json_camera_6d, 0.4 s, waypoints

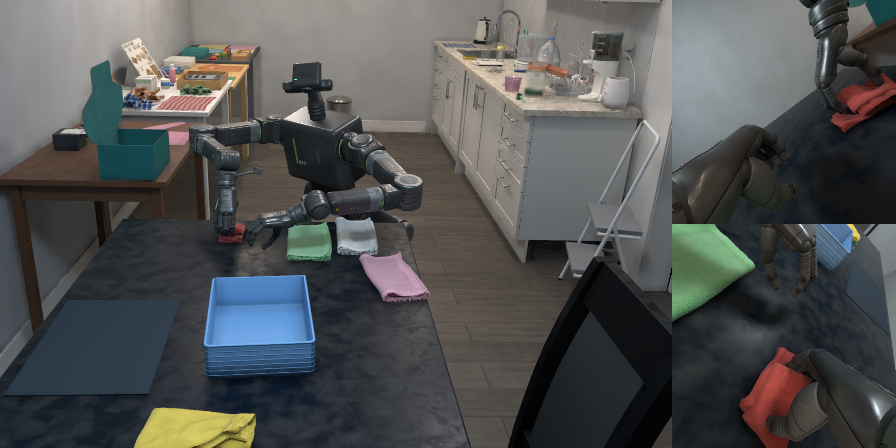R -348 9 2235, -4 79 61, 2 61 -79, 55, tips 15 12 125, 21 82 126, 4 82 126, -12 82 122, -28 84 110. L -241 59 2068, -47 84 27, 87 40 28, 30, tips 15 -24 124, 21 -69 125, 4 -69 125, -12 -69 122, -28 -71 109. Base. Camera 1632, 2 -93 -37
{"right": {"position": [-0.348, 0.009, 2.235], "rotation": [0.999, 0.015, 0.038, 0.021, 0.608, -0.794], "gripper": 0.055, "thumb": [0.015, 0.012, 0.125], "index": [0.021, 0.082, 0.126], "middle": [0.004, 0.082, 0.126], "ring": [-0.012, 0.082, 0.122], "little": [-0.028, 0.084, 0.110]}, "left": {"position": [-0.241, 0.059, 2.068], "rotation": [-0.123, -0.371, 0.921, 0.873, 0.400, 0.278], "gripper": 0.030, "thumb": [0.015, -0.024, 0.124], "index": [0.021, -0.069, 0.125], "middle": [0.004, -0.069, 0.125], "ring": [-0.012, -0.069, 0.122], "little": [-0.028, -0.071, 0.109]}, "base": [0.000, 0.000, 0.000]}

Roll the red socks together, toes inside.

{"right": {"position": [-0.349, 0.008, 2.240], "rotation": [0.999, 0.012, 0.036, 0.023, 0.557, -0.830], "gripper": 0.070, "thumb": [0.015, 0.005, 0.125], "index": [0.021, 0.090, 0.126], "middle": [0.004, 0.089, 0.126], "ring": [-0.012, 0.090, 0.122], "little": [-0.027, 0.090, 0.109]}, "left": {"position": [-0.241, 0.059, 2.067], "rotation": [-0.123, -0.370, 0.921, 0.873, 0.400, 0.278], "gripper": 0.030, "thumb": [0.015, -0.023, 0.125], "index": [0.021, -0.069, 0.125], "middle": [0.004, -0.069, 0.125], "ring": [-0.012, -0.069, 0.122], "little": [-0.028, -0.071, 0.109]}, "base": [0.000, 0.000, 0.000]}
